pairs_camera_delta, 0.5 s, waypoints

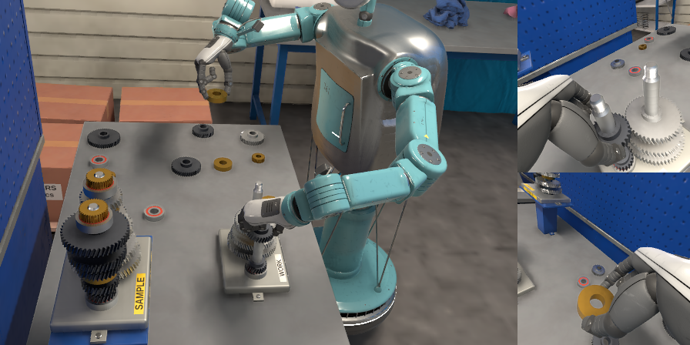R -107 -201 1366, 13 96 23, -85 23 -48, 29, tips 15 16 124, 15 76 125, 6 45 63. L 3 117 1130, -7 51 86, 99 11 2, 30, tips 14 -15 124, 14 -75 125, 6 -45 63. Base. Camera 879, 10 -82 -57

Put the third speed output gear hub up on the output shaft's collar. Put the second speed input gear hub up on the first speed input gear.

R: position x=+0 y=-1 z=+0 rotation rx=+0.3 ry=+0.0 rz=+0.1 grip=-15 thumb thumb_x=+3 thumb_y=+25 thumb_z=-5 index index_x=+3 index_y=-25 index_z=-7 middle middle_x=+0 middle_y=-1 middle_z=+1 | L: position x=-7 y=+57 z=+39 grip=-15 thumb thumb_x=+2 thumb_y=-22 thumb_z=-4 index index_x=+3 index_y=+21 index_z=-4 middle middle_x=+0 middle_y=+0 middle_z=+0 | base forward=+0 left=+0 turn_left=+0.0
